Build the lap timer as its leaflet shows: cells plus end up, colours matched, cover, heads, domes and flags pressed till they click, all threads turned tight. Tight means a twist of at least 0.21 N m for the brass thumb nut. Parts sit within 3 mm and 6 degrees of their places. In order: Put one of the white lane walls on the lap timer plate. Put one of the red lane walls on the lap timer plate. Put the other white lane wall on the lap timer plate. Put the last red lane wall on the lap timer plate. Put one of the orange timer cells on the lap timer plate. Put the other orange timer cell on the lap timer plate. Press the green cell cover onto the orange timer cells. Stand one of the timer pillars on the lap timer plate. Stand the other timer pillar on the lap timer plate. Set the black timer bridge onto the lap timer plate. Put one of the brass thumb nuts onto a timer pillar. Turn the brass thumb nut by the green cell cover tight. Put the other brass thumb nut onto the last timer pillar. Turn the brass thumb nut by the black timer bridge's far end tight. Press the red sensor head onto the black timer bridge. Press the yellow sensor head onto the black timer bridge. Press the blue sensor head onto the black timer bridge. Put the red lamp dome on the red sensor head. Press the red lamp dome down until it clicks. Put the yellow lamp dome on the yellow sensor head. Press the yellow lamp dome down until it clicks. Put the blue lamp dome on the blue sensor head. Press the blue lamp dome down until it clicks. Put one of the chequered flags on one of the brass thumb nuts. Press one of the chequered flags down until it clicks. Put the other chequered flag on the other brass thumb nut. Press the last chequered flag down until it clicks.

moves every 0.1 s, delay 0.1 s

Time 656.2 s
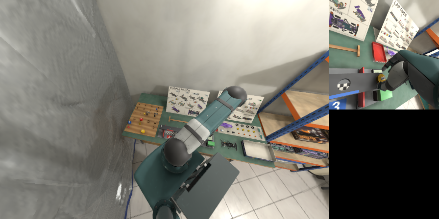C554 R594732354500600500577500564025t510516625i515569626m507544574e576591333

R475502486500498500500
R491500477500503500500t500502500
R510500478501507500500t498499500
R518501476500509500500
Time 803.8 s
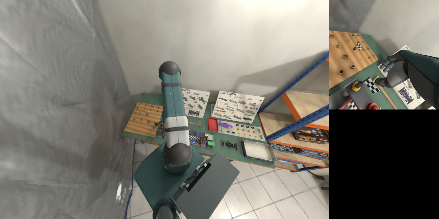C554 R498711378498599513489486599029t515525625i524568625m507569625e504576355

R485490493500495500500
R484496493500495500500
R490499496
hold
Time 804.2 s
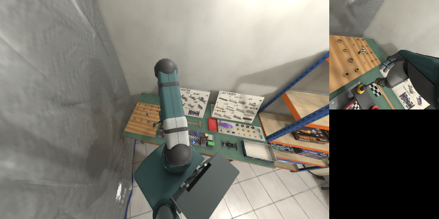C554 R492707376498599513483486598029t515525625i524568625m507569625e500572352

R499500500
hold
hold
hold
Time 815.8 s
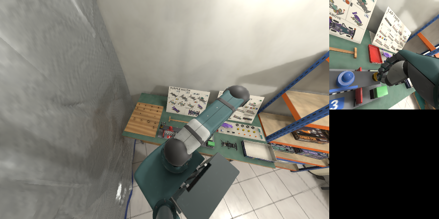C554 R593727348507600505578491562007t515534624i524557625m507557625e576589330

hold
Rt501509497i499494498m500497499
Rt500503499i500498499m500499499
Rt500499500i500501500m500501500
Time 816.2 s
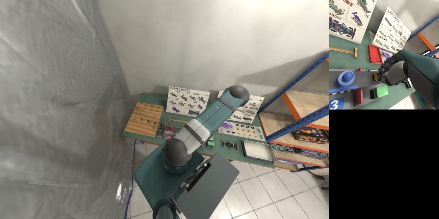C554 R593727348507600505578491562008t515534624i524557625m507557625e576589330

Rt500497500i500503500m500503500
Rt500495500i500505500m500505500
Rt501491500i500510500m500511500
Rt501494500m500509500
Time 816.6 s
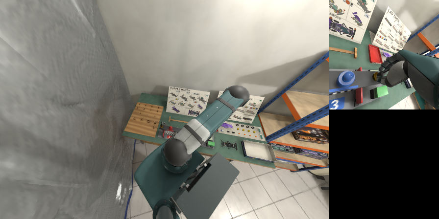C554 R593727348507600505578491562017t515530624i524562625m507562625e576589330

Ri500505500m500505500
hold
Rm500499500
R500499500
R500493500501500499500
R500487500
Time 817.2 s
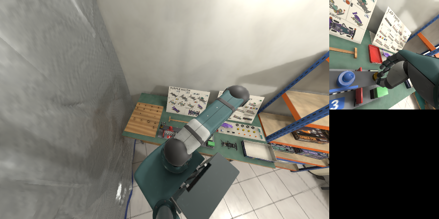C554 R593727348507600505578491562028t515525624i524568625m507568625e576589330

R500481499502501499500
R499478499502501498500
R501479498502501498500
R503482496
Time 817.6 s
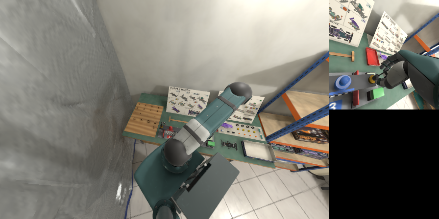C554 R593719348509599507578488561028t515525624i524568625m507568625e574582329

R507489493500502499500
R511496492500503499500
R513500494500504500500
R514500498500503500500
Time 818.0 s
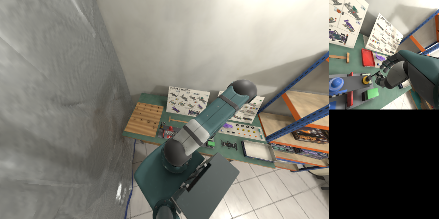C554 R596714345512599508580486558028t515525624i524568625m507568625e574578325

R514500501500502500500
R513500504
R510500506
R507499506
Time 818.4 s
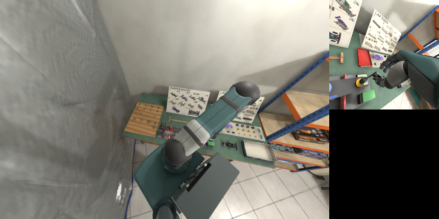C554 R602714346511599508582486556028t515525624i524568625m507568625e575577323

R504499504
R502499502
R500497500
R498493498
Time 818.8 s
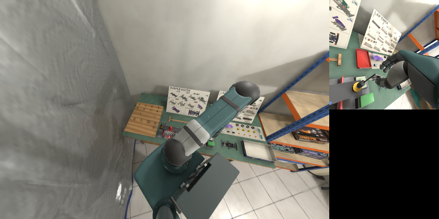C554 R604714348511599508582486556028t515525624i524568625m507568625e575577323

R494487497
R491484496500499500500
R488489495
R487496495
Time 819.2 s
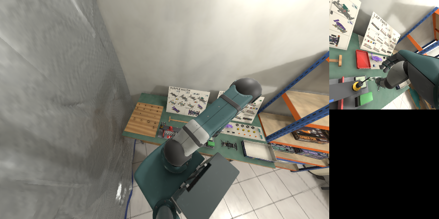C554 R601709346511599508582486556028t515525624i524568625m507568625e573572322

R492499497
hold
hold
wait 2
R507500502
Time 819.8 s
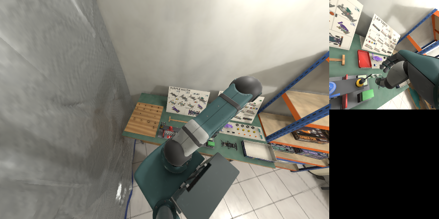C554 R598707345511599508581486557028t515525624i524568625m507568625e572571322

R513501504500501500500
R512510503
R508518502
R505515503
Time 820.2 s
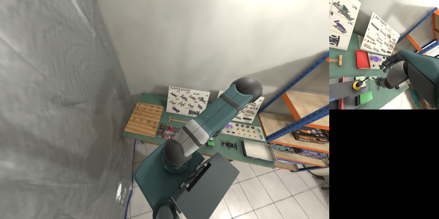C554 R602709346511599508582486556028t515525624i524568625m507568625e573573322

R504507505
R502502504
R501500502
R500496500
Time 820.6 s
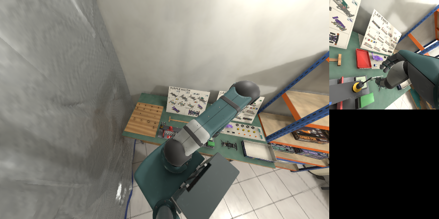C554 R604714348511599508582486556028t515525624i524568625m507568625e575577323

R498492498
R493487496
R490484495
R487489494500499500500
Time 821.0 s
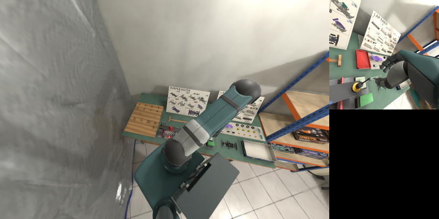C554 R602710347511599508582486556028t515525624i524568625m507568625e573574322

R487496494
R493500496
R498500499
hold
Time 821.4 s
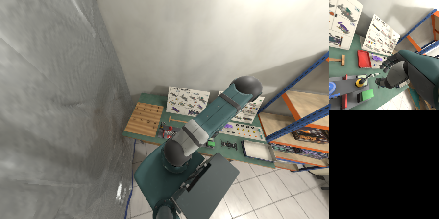C554 R598707345511599508581486556028t515525624i524568625m507568625e572571322

hold
hold
R499501505500499500500
R499502511500497500500
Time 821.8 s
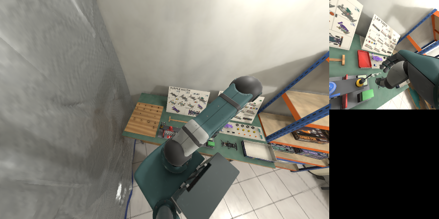C554 R598707345511599508581486557028t515525624i524568625m507568625e572571322

R498502515500496500500
R498503515500497500500
R498505510500498500500
R499507504
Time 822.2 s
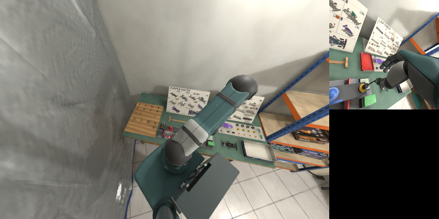C554 R597709351511599508578486561028t515525624i524568625m507568625e570572325

R499508501
R499509500
R500510500
Rt500496502
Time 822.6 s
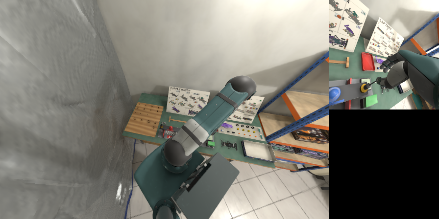C554 R597711351510599508578487561025t515528623i524568625m507568625e571574327

R502500501
R501492501
R501488501
R501488501t499504499
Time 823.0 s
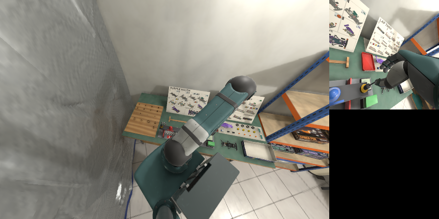C554 R597710351511599508578486561031t515522625i524568625m507568625e571574326

R500494500
R500498500
hold
hold
R500494500t501494500i500506500m500507500
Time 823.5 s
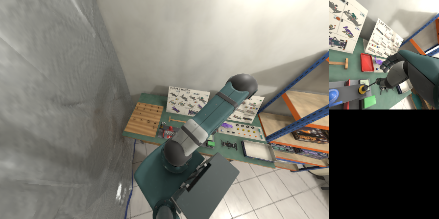C554 R597707351511599508578486561028t515525624i524568625m507568625e569571325

R499487499t501482500i500518500m500518500
R493479495499500502500t500480500i500519500m500520500
R487473489497500504500
R481477483496500505500
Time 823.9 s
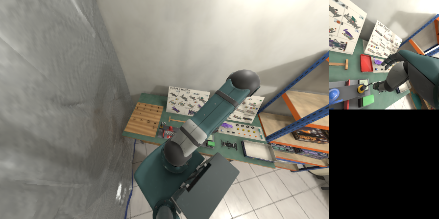C554 R595700350509599507578488561063t515508625i524586625m507587625e566565323

R477485481495500507500
R481492485495500506500
R488496490497500504500
R495498495
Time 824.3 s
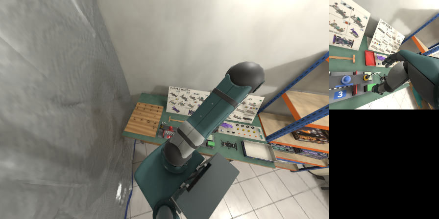C554 R586694343501600501579499561070t515504624i524589625m507590625e559555317

hold
R500500500
hold
hold
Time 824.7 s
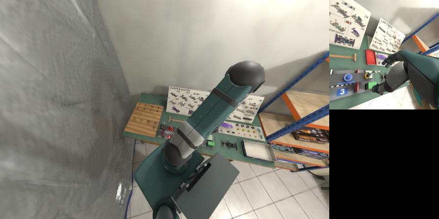C554 R585694342500600500579500561070t515504624i524589625m507590625e558554316

hold
hold
hold
hold
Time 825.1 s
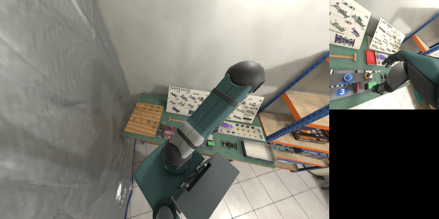C554 R585694342500600500579500561070t515504624i524589625m507590625e558554316

done
